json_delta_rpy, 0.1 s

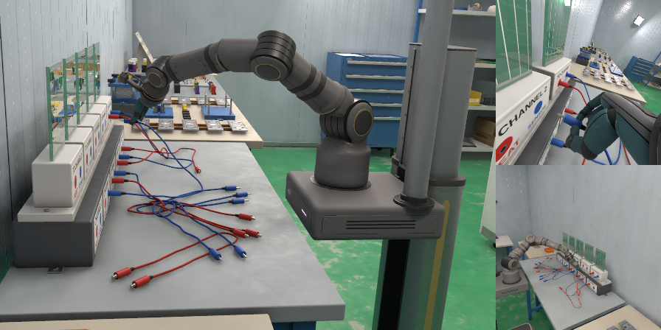R 579 -245 133, 47 -9 -88, -18 -98 1, 2, tips 15 28 90, 15 47 91, 6 38 53. Base. Camera 502 1276 439, -16 -95 -26, -99 15 5

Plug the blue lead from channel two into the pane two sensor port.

{"arm": {"position": {"x": 5.0, "y": -2.3, "z": -2.3}, "rotation": {"roll": -0.1, "pitch": -0.3, "yaw": 0.9}, "grip": 0.00}}
